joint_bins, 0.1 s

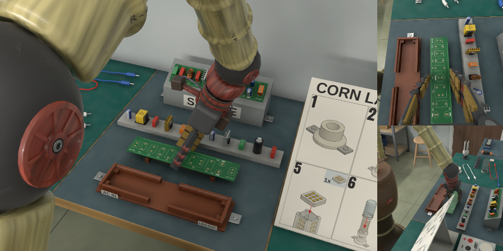R joints -8 28 28 86 33 44 60, 612 183 902, -7 36 -93, 98 22 1, 55. Torso joints 249. Camera 54 -182 1520, 66 41 -63, 55 -84 2

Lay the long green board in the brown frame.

128 122 129 134 129 127 127 98 128
